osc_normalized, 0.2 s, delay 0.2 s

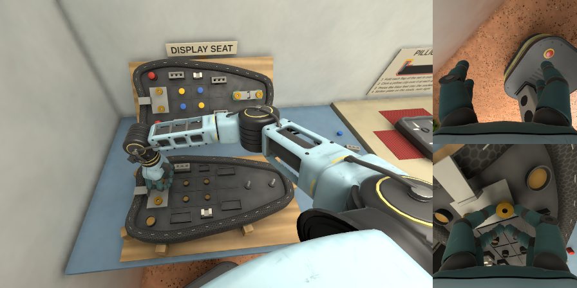R 466 -18 890, -6 -6 -100, 71 -71 0, 25, tips 18 -21 131, 19 20 130, -19 8 127, -19 -8 127. L 64 319 485, 0 0 -100, 48 -88 0, 112, tips 19 66 131, 19 -66 131, -19 -66 131, -19 66 131. Base. Head -29 50. Camera 120 -36 1452, 56 -31 -77, -48 -88 0

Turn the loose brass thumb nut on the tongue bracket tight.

[0.041, 0.002, 0.000, 0.001, 0.002, 0.653, 0.40, 0.000, 0.015, 0.000, 0.000, -0.009, 0.006, 0.000, 0.026, 0.015, 0.000, -0.025, 0.015, 0.000, 0.000, 0.000, 0.000, 0.000, 0.000, -1.00, 0.000, 0.000, 0.000, 0.000, 0.000, 0.000, 0.000, 0.000, 0.000, 0.000, 0.000, 0.000, 0.000, 0.000, 0.000, 0.000, 0.000]
